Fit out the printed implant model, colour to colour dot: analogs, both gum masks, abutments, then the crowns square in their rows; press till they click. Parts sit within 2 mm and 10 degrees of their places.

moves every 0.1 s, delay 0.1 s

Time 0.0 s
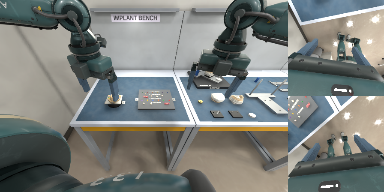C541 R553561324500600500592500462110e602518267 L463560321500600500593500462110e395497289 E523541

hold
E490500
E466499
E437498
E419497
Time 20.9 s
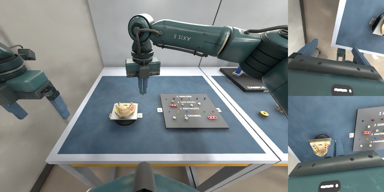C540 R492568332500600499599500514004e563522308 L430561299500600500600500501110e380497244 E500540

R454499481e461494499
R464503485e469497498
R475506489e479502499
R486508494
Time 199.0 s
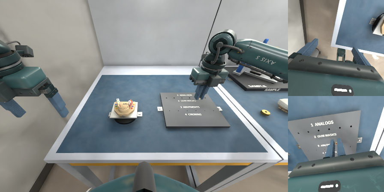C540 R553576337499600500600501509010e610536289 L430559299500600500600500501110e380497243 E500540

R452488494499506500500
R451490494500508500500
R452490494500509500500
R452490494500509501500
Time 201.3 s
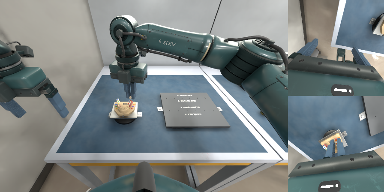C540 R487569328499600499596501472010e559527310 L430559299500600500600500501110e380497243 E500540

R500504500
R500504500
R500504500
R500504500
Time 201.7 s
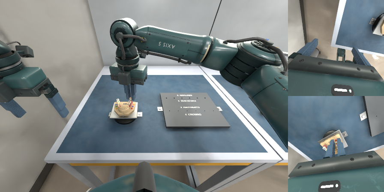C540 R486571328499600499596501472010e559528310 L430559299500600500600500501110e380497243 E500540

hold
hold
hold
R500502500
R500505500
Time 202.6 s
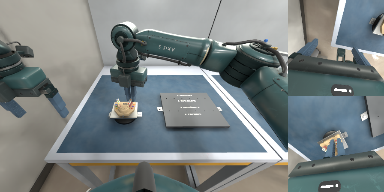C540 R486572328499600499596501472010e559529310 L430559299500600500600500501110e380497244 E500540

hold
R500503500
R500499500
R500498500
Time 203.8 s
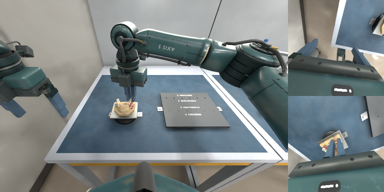C540 R486572328499600499596501472010e559529310 L430559299500600500600500501110e380497243 E500540

R500500500500500500509
hold
hold
hold
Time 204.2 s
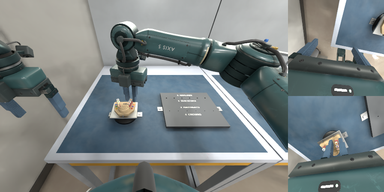C540 R486572328499600499596501472019e559529310 L430559299500600500600500501110e380497243 E500540

hold
R500494500500500500522
R500487500
R501481500
R503476500500499500500
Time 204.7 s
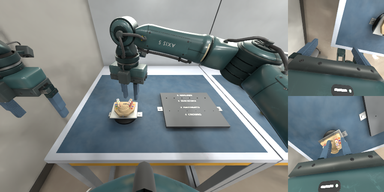C540 R487566328499600499596501472041e559527309 L430559299500600500600500501110e380497243 E500540

R509468500500496500500e506474493
R516460500500493500500e511464489
R522458500501491500500e516464487
R525461501501489500500e518468485
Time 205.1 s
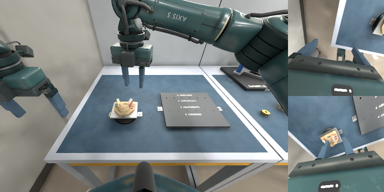C540 R493551328499600499598501481041e563514305 L430559299500600500600500501110e380497243 E500540

R522469500500489499500e515476487
R517477500500490499500e510483490
R511485500500491499500e507487492
R508490500500492500500e504490494
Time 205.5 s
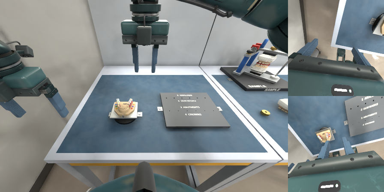C540 R501540328500600500600500497041e568505301 L430559299500600500600500501110e380497243 E500540

R504494500e502495497
hold
hold
hold
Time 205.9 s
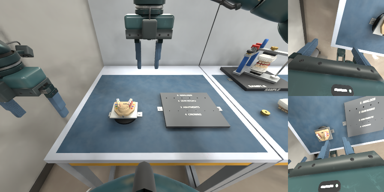C540 R502539328500600500600500501041e569504300 L430559299500600500600500501110e380497243 E500540

hold
hold
hold
hold
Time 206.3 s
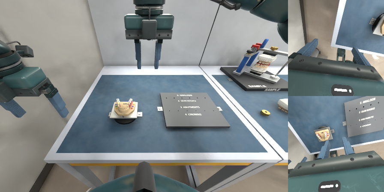C540 R502539328500600500600500501041e569504300 L430559299500600500600500501110e380497243 E500540

hold
hold
hold
hold
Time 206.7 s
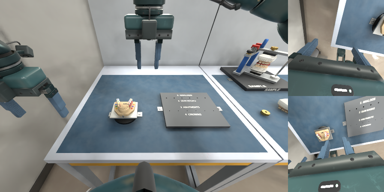C540 R502539328500600500600500501041e569504300 L430559299500600500600500501110e380497243 E500540

done
